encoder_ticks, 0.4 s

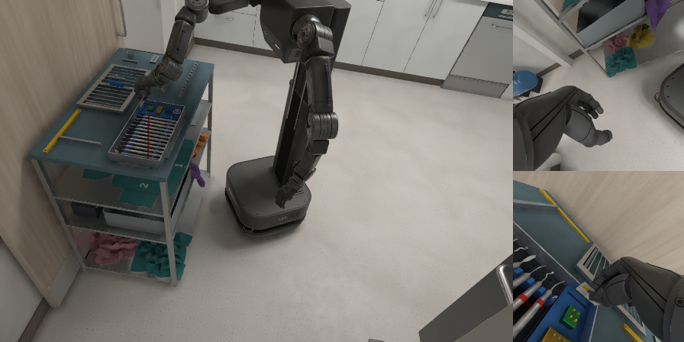R joints 84 2 -120 62 50 -73 108, 642 -58 920, 10 -17 -98, 86 -49 17, 0, tips 13 34 105, 20 46 106, 5 45 106, -9 35 48, -18 35 44. L joints 20 56 -118 76 -48 -35 150, 141 381 596, -26 0 -97, -97 0 26, 30, tips 13 -18 105, 18 -61 105, 3 -60 105, -10 -61 102, -23 -62 92. Torso joints 803. Base. Camera 771 1208 1807, -34 -61 -72, -92 38 11
3007,2071,678,2749,2621,1214,3271,0,13,34,105,20,46,106,5,45,106,-9,35,48,-18,35,44,2280,2682,700,2918,1503,1653,3749,30,13,-18,105,18,-61,105,3,-60,105,-10,-61,102,-23,-62,92,803,0,0,2048

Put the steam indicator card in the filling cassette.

2988,2073,655,2760,2572,1235,3296,0,14,43,102,19,41,104,5,40,103,-9,35,48,-18,35,43,2280,2682,700,2918,1503,1653,3749,30,13,-18,104,18,-60,105,3,-60,105,-10,-61,102,-23,-62,92,803,0,0,2048
